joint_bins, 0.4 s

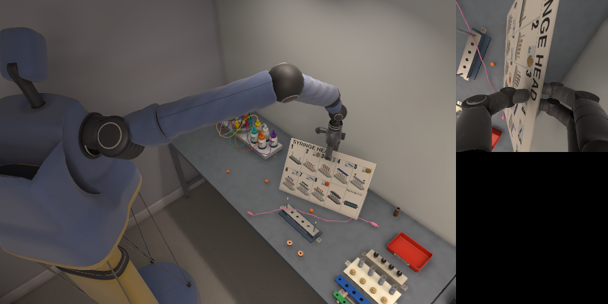R joints -51 114 1 71 -43 29 109, 578 -959 241, -1 0 -100, 97 -23 -1, 4, tips 0 -15 158, 15 12 160, -15 10 160. Torso joints 928. Base. Camera -585 -845 1402, 67 24 -70, 23 -97 -10

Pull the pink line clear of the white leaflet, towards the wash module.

137 129 121 141 130 122 112 0 128 127 128 128 128 128 128 128 128 128 128 128 128
